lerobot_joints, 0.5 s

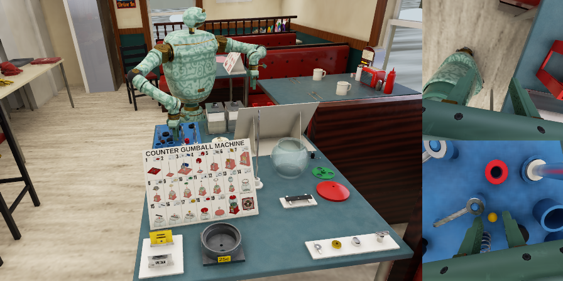R joints 73 62 -91 87 -123 77 -40, 475 -403 26, 0 1 -100, 72 -70 0, 32. L joints 74 60 -70 122 118 -117 -20, 413 265 179, 0 0 -100, 87 -49 0, 56. Torso joints 302. Base. Camera 1827 -1095 778, -73 51 -46, 59 81 -4
{"right_j1.pos": 73.2, "right_j2.pos": 61.7, "right_j3.pos": -91.2, "right_j4.pos": 87.3, "right_j5.pos": -123.0, "right_j6.pos": 77.3, "right_j7.pos": -39.6, "right_grip.pos": 29, "left_j1.pos": 74.3, "left_j2.pos": 59.8, "left_j3.pos": -70.1, "left_j4.pos": 122.1, "left_j5.pos": 118.2, "left_j6.pos": -117.2, "left_j7.pos": -20.3, "left_grip.pos": 51, "t1.pos": 301.6, "forward.pos": 0.0, "left.pos": 0.0, "turn_left.pos": 0.0}

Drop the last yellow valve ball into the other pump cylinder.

{"right_j1.pos": 71.8, "right_j2.pos": 60.9, "right_j3.pos": -91.1, "right_j4.pos": 85.8, "right_j5.pos": -123.0, "right_j6.pos": 75.7, "right_j7.pos": -38.8, "right_grip.pos": 0, "left_j1.pos": 74.3, "left_j2.pos": 59.8, "left_j3.pos": -70.1, "left_j4.pos": 122.1, "left_j5.pos": 118.2, "left_j6.pos": -117.2, "left_j7.pos": -20.3, "left_grip.pos": 51, "t1.pos": 301.6, "forward.pos": 0.0, "left.pos": 0.0, "turn_left.pos": 0.0}
